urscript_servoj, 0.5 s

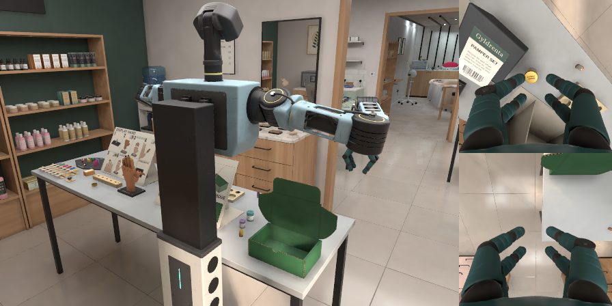R joints 128 104 -126 122 -97 95 110, 340 -429 1115, 0 0 -100, 0 100 0, 31, tips 19 -24 131, 19 24 131, -19 24 131, -19 -24 131. L joints 87 74 -121 85 -88 56 -39, 415 476 939, -2 0 -100, 65 -76 -1, 30, tips 19 23 130, 19 -23 130, -19 -23 130, -19 24 131. Torso joints 864. Base. Camera -795 -691 1515, 77 57 -30, 59 -81 -1
servoj([2.2261, 1.8209, -2.1970, 2.1286, -1.6936, 1.6623, 1.9227]) # right
rq_move(183) # right
set_thumb([0.019, -0.024, 0.131]) # right
set_index([0.019, 0.024, 0.131]) # right
set_middle([-0.019, 0.024, 0.131]) # right
set_ring([-0.019, -0.024, 0.131]) # right
servoj([1.5121, 1.2985, -2.1190, 1.4890, -1.5305, 0.9850, -0.6767]) # left
rq_move(186) # left
set_thumb([0.019, 0.023, 0.130]) # left
set_index([0.019, -0.023, 0.130]) # left
set_middle([-0.019, -0.023, 0.130]) # left
set_ring([-0.019, 0.024, 0.131]) # left
set_torso([0.864])
set_base([0.000, 0.000, 0.0000])

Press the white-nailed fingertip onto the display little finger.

servoj([2.2269, 1.8248, -2.1953, 2.1318, -1.6937, 1.6653, 1.9221]) # right
servoj([1.2987, 0.8077, -2.0279, 1.0555, -1.3992, 0.9077, -0.9531]) # left
rq_move(182) # left
set_thumb([0.019, 0.024, 0.130]) # left
set_index([0.019, -0.024, 0.131]) # left
set_middle([-0.019, -0.024, 0.131]) # left
